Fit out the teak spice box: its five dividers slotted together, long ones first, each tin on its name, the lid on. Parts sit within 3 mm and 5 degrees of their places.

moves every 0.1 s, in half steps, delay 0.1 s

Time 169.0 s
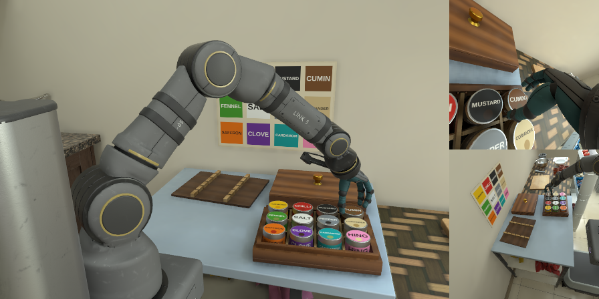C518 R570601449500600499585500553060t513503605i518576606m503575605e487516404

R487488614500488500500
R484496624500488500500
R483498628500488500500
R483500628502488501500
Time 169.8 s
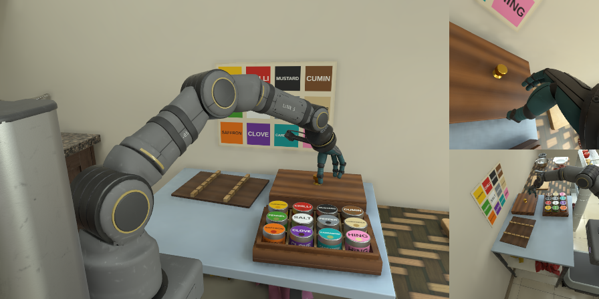C518 R565599488499600499577501563060t513503605i518575606m503575605e488535423

R491504580502492501500
R493502550
hold
hold
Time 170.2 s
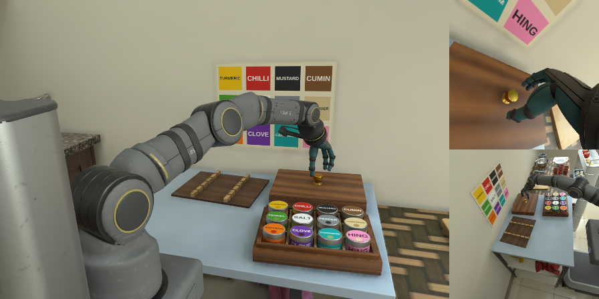C518 R564600501499600500575501567060t513503605i518575606m503575605e491548426

hold
hold
R502508501501500498500t500502500i500499500m500497500
R501520502t500505500i500496500m500495500
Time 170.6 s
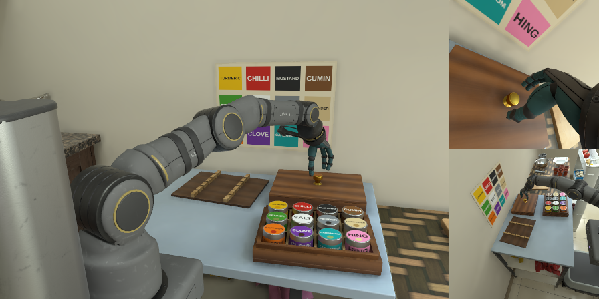C518 R563600501499600500575500567060t513503605i518575606m503575605e491548426

R501528502499498498500
R499530502t500504500i500496500m500496500
R500520500t500503500i500496500
Rt500504500i500498500
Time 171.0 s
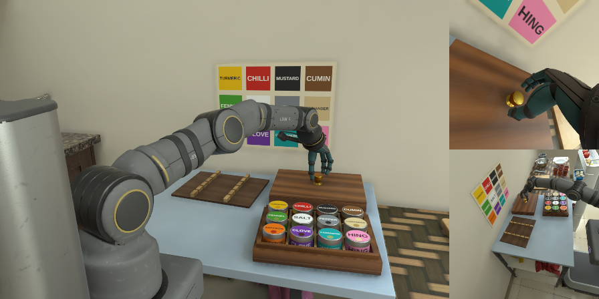C518 R564604502501600500574500567050t513508605i517571606m503570605e491549427

Rt501517498i500490499m500494499
Rt500503500i500498500m500498500
Rt499497500i500501500m500501500
Rm500503500
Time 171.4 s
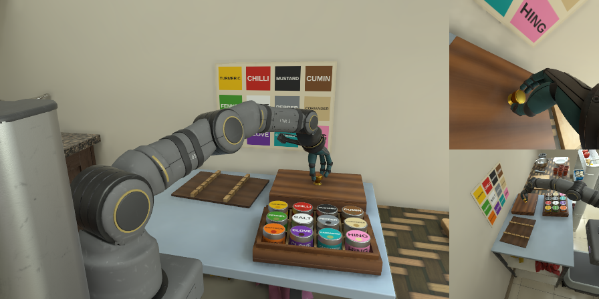C518 R564605502501600500574500567039t513515604i517566605m503567605e491550427

hold
Rt502514500i500486500m500487500
Rt502518500i501489501m500489501
Ri501488500m500488501
